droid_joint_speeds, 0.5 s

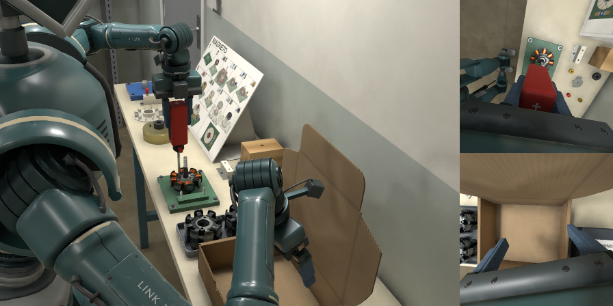R joints 46 50 -53 129 -127 93 49, 416 -179 149, 36 10 -93, 26 -97 0, 110. L joints 72 74 -64 129 -89 100 145, 338 293 214, 0 1 -100, 100 1 0, 42. Torso joints 472. Base. Camera 95 -741 720, 30 82 -49, 94 -33 3

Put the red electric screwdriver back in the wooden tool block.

[-0.01, 0.02, 0.01, 0.02, 0.00, -0.01, 0.00, 0.00, 0.11, -0.10, 0.09, -0.13, 0.15, 0.10, -0.02, 0.72, 0.001, 0.000, 0.000, 0.000]
